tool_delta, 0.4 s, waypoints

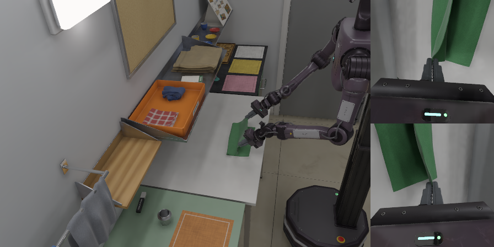R 293 1239 1696, -73 68 11, -65 -73 19, 2. L 216 1240 1438, -67 68 31, 65 73 -19, 2. Base. Camera 1324, -5 59 80, 100 8 0

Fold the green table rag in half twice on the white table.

R502541496501500500498 L497458497500500500498 B500500500
